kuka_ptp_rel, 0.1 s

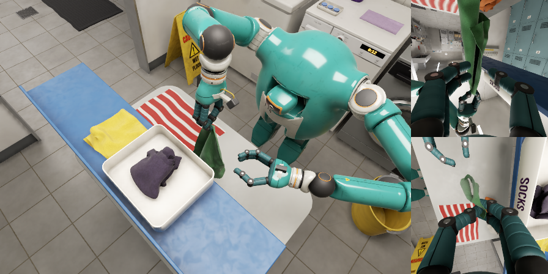R joints 129 43 -72 67 -72 101 -122, 528 -43 1234, 17 9 -98, 99 -1 17, 0, tips 0 -3 143, 12 3 146, -12 1 145. L joints 67 80 -55 122 -21 8 17, 494 73 1101, 42 -90 -12, 90 43 -1, 30, tips 0 25 145, 12 -23 146, -12 -22 146. Torso joints 460. Base. Camera 846 239 1809, -41 -37 -83, -70 72 2

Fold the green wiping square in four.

R: GRIP(0.5)
L: PTP_REL {A1 0.83, A2 -0.73, A3 -0.88, A4 -0.52, A5 -0.22, A6 -0.32, A7 0.08}
L: GRIP(19.2)
L: SET_index({index_x 0.0, index_y 1.0, index_z 0.0})
L: SET_middle({middle_x 0.0, middle_y 1.0, middle_z 0.0})
